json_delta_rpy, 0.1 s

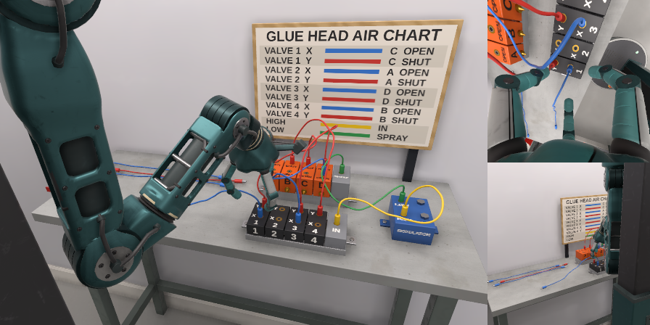R 380 -110 121, 19 2 -98, -96 20 -19, 72, tips 0 -44 153, 38 22 152, -39 22 152. Base. Camera -189 -326 534, 80 35 -48, 37 -93 -5

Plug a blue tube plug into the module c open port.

{}
